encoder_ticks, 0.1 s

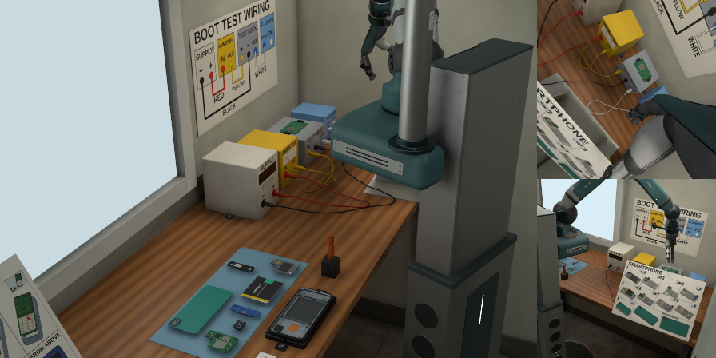R joints 44 34 98 36 -75, 426 -389 1138, -39 -43 -81, 77 33 -54, 96, tips 16 -11 123, 21 105 124, 4 103 125. Torso joints 835. Base. Camera -763 1199 1755, 66 -61 -45, -69 -72 -4
2545,2430,3166,2461,1200,96,16,-11,123,21,105,124,4,103,125,835,0,0,2048

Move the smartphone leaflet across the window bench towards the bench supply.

2546,2430,3168,2458,1198,96,15,-6,124,21,100,125,4,100,126,835,0,0,2048
